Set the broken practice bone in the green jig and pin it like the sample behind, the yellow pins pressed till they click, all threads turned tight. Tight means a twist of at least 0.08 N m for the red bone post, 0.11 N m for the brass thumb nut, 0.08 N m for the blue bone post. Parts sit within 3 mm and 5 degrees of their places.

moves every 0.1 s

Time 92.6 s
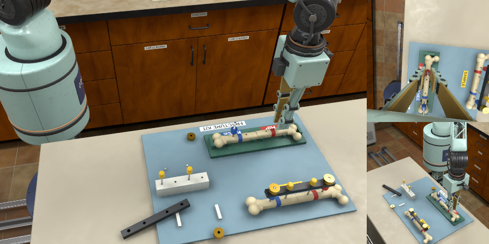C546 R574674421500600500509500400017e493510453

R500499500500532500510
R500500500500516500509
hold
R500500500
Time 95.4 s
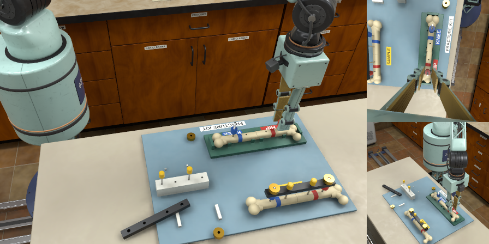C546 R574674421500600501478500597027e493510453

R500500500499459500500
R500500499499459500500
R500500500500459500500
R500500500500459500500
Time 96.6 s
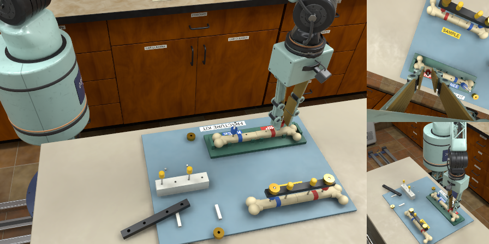C546 R574674421500600500413500451027e493510453

R500500500500459500500
R500500500500462500500
R500500500500476500500
R500500500
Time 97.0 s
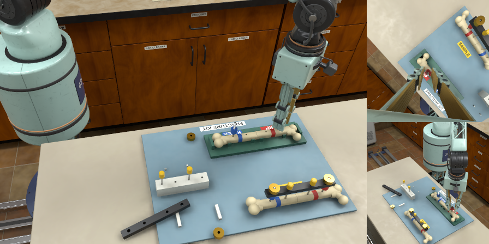C546 R574674421500600500443500418027e493510453

hold
R500500500500501500483
hold
hold
hold
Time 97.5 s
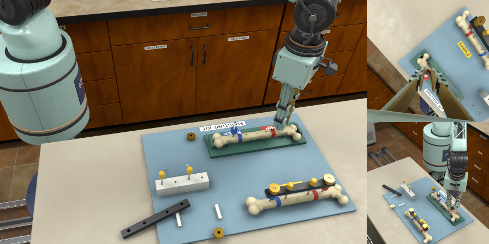C546 R574674421500600500442500418018e493510453

hold
hold
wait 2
R500500500500517500500
R500500500500534500500
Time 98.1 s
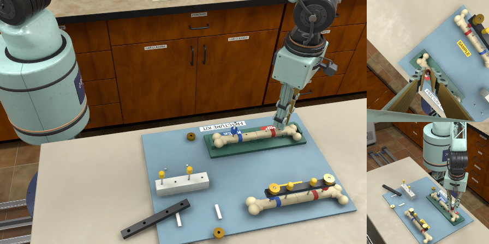C546 R574674421500600500435500424017e493510453

R500500500500541500500
R500500500500541500500
R500500500500541500500
R500500500500541500500
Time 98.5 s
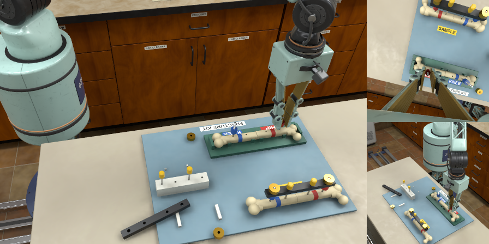C546 R574674421500600500403500476017e493510453

R500500500500541500500
R500500500500541501500
R500500500500541501500
R500500500500541500500
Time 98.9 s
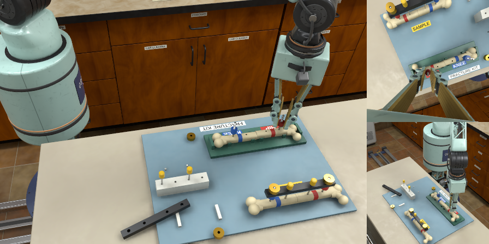C546 R574674421500600500404500530017e493510453

R500500500500541500500
R500500500500541500500
R500500500500541500500
R500500500500541500500
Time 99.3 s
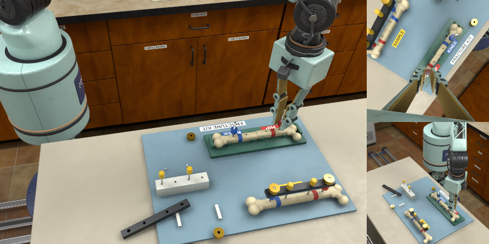C546 R574674421500600500446500584017e493510453

R500500500500541500500
R500500500500541500500
R500500500500541500500
R500500500500541500500
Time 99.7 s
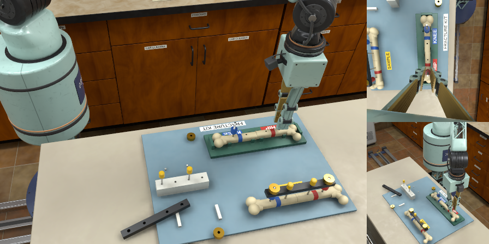C546 R574674421500600500497500600017e493510453

R500500500500541500500
R500500500500541500500
R500500500500541500500
R500500500500541500500
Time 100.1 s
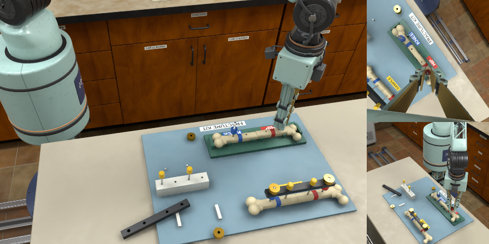C546 R574674421500600500561500579017e493510453

R500500500500541500500
R500500501500541499500
R500500501500541499500
R500500500500541500500
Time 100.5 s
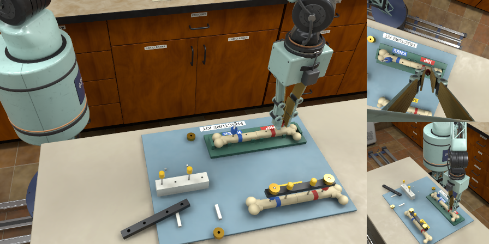C546 R574674421500600500593500536017e493510453

R500500500501541500500
R500500500501541500500
R500500500500541500500
R500500500500542500500
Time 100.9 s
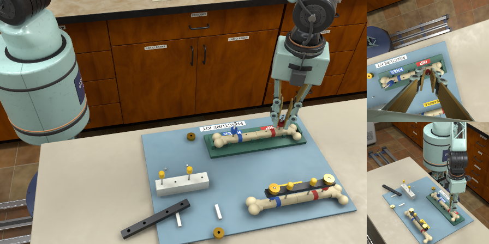C546 R574674421500600500597500475017e493510453

R500500500500542500500
R500500500500541499500
R500500500500541500500
R500500500500541500500
